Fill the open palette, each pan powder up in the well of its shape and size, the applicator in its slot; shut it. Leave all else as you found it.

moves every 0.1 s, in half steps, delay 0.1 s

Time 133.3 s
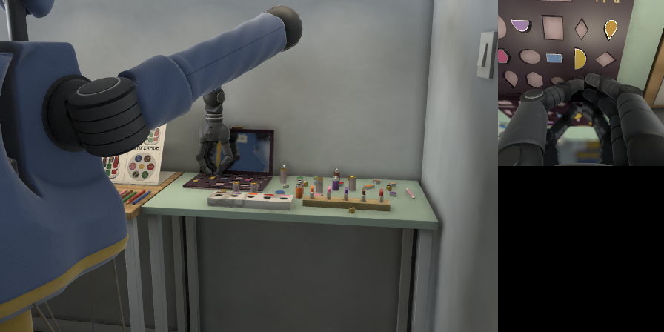C514 R464608679499600500404499527008t500485676i515516678m485515677e516487588

Rm500499500
hold
Rt500495500i500504500m500504500
R497494501t500492500i500506500m500507500
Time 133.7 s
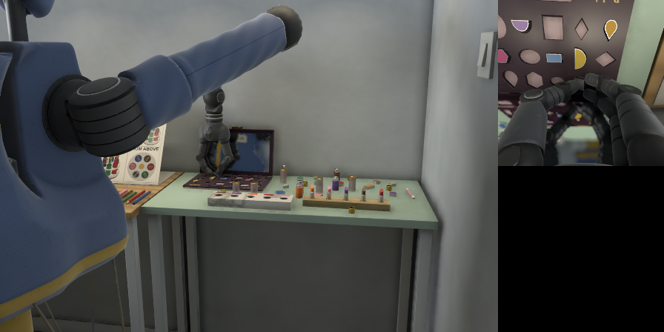C514 R464608679499600500404499527009t500484676i515516678m485515677e516487588

R498492499t500493501m500507501
R497486498t500495501
R497480498i500502501
R497478501m500501500
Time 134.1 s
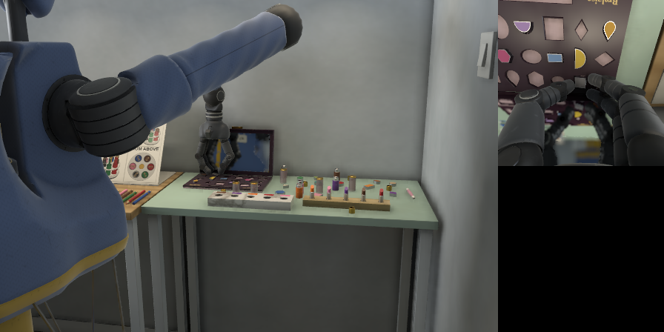C514 R463605679499600500404499527022t500477677i515521678m485522678e516485587

R497480501i500501500
R498488499
R498494499
hold
